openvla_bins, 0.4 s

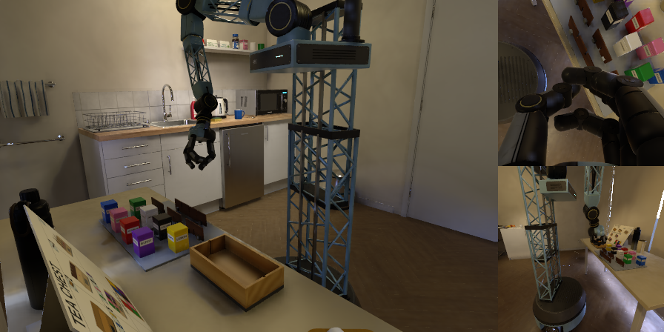R -206 -6 1208, -6 94 -33, -95 -15 -26, 12, tips 0 -13 176, 30 -15 154, 0 23 179, -30 -23 134. Base. Camera 481, -2 -97 -25

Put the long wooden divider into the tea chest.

130 155 84 142 95 119 19 128 128 128 128 128 128 128 128 128 128 128 128 128 128 128
